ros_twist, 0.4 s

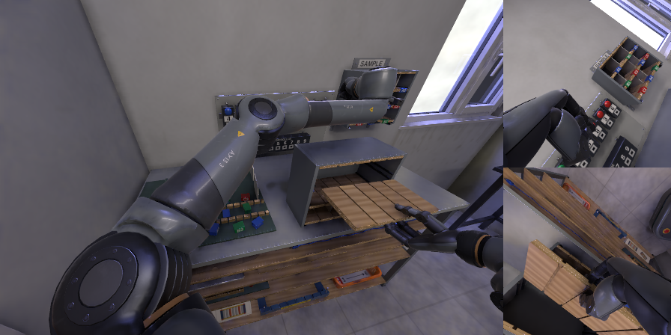R 627 -4 199, 52 85 10, 0 12 -99, 7, tips 19 41 121, 25 65 125, 6 64 124, -14 64 122. L 851 272 404, 43 47 -77, -72 -33 -60, 0, tips 24 -43 81, 23 -47 124, 6 -44 75, -13 -40 67. Base. Head 44 33. Camera 116 63 549, 61 58 -54, 69 -72 0

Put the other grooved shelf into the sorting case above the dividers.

right_twist: {linear: {x: 0.000, y: 0.001, z: 0.000}, angular: {x: 0.00, y: 0.00, z: 0.00}}
right_gripper: {position: 0.000}
right_thumb: {thumb_x: 0.000, thumb_y: 0.000, thumb_z: 0.000}
right_index: {index_x: 0.000, index_y: 0.000, index_z: 0.000}
right_middle: {middle_x: 0.000, middle_y: 0.000, middle_z: 0.000}
right_ring: {ring_x: 0.000, ring_y: 0.000, ring_z: 0.000}
left_twist: {linear: {x: 0.026, y: 0.042, z: -0.005}, angular: {x: 0.10, y: -0.45, z: 0.28}}
left_gripper: {position: 0.000}
left_thumb: {thumb_x: 0.000, thumb_y: 0.000, thumb_z: 0.000}
left_index: {index_x: 0.000, index_y: 0.000, index_z: 0.000}
left_middle: {middle_x: 0.000, middle_y: 0.000, middle_z: 0.000}
left_ring: {ring_x: 0.000, ring_y: 0.000, ring_z: 0.000}
cmd_vel: {linear: {x: 0.000, y: 0.000}, angular: {z: 0.000}}
head: {pan: 0.00, tilt: 0.00}
